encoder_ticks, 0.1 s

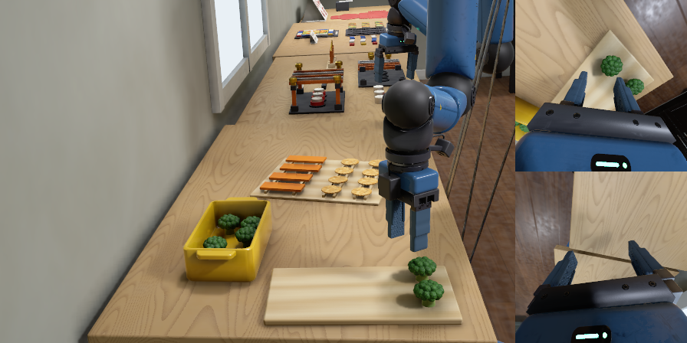R joints 27 -11 132 0 -114 19, 332 -345 160, 11 -6 -99, 72 70 4, 94. L joints 89 -3 111 0 -108 -38, 90 543 88, 1 -1 -100, -77 64 -1, 49. Torso joints 830. Base. Camera -137 1526 568, 42 -84 -33, -90 -42 -7
2357,1918,3552,2046,753,2262,94,3056,2010,3312,2052,818,1615,49,830,0,0,2048

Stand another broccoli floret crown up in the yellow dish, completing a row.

2357,1918,3552,2046,753,2262,94,3096,2007,3313,2048,824,1579,49,830,0,0,2048
